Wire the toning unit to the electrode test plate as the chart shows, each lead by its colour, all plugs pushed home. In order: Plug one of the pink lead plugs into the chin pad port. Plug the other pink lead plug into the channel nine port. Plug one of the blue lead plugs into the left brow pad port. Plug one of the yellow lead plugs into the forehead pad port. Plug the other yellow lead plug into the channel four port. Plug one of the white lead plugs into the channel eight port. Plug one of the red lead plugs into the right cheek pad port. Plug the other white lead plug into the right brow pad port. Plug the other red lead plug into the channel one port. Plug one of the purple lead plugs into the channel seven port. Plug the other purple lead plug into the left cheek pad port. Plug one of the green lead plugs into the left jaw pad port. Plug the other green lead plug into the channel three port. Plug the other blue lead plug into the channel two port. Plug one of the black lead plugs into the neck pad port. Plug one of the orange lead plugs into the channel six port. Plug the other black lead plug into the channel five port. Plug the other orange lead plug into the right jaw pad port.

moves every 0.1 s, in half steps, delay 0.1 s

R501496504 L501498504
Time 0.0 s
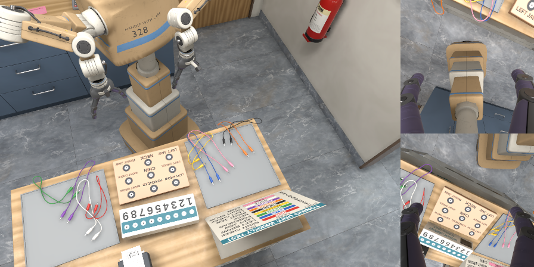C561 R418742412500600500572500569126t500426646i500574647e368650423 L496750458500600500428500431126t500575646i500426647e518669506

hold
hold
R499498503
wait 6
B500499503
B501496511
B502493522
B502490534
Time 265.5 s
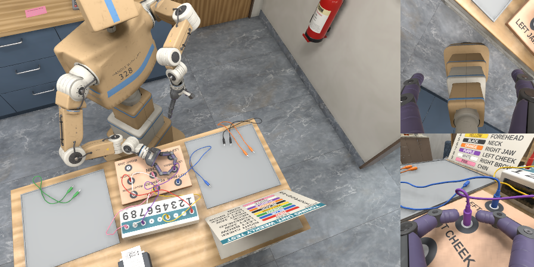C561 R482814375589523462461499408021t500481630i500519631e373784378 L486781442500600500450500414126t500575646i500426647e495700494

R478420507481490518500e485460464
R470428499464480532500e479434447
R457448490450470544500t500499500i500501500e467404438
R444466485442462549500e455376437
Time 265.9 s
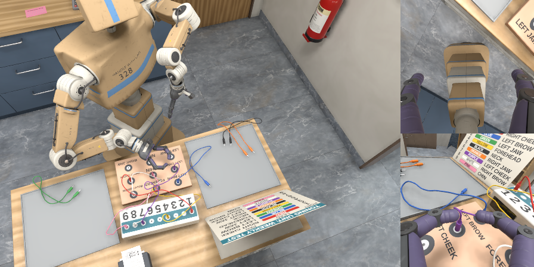C561 R476800375588532466473475407021t500481630i500519631e368775370 L486781442500600500450500414126t500575646i500426647e494700494

R433482483442460549500e449364450
R427494482443456548500
R426498480443452548500
R425502478447448546500
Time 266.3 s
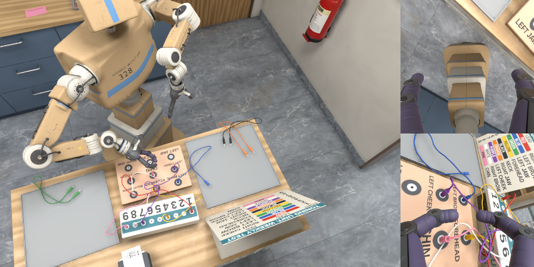C561 R462796371583550474517434426023t500480630i500520631e358748360 L486781442500600500450500414126t500575646i500426647e495700494

R422502478447444543500
R421504476450442541500
R424504477454440539500
R421502476454436539500
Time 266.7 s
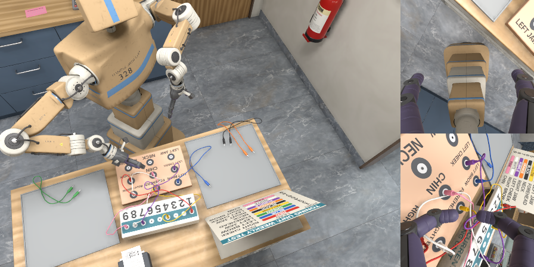C561 R445798366573566483561426472023t500480630i500520631e347726362 L486781442500600500450500414126t500575646i500426647e495700494

R424502477456434535500
R424502477458432531500
R423502475461430529500
R421500476465428526500
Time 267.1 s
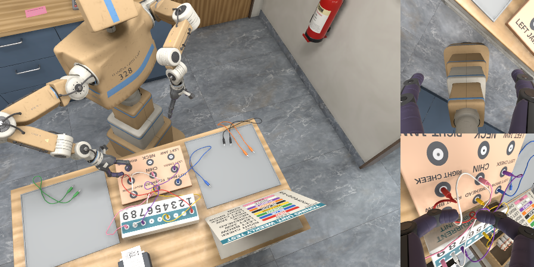C561 R428799361561579493577443531023t500480630i500520631e341711369 L486781442500600500450500414126t500575646i500426647e495700494

R421500476465424524500
R422502478467422520500
R422502478471422517500
R418502476472420516500
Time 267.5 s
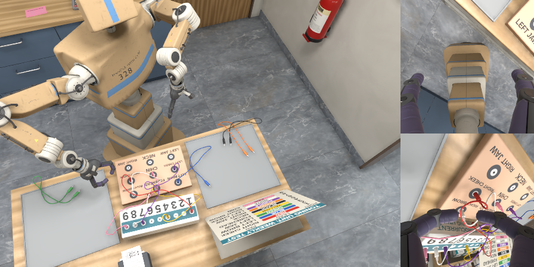C561 R411800356549587503551469580023t500480630i500520631e339702374 L486781442500600500450500414126t500575646i500426647e495700494

R419500477475418512500
R419500477478418510500
R417502477481416508500
R418502476483416504500
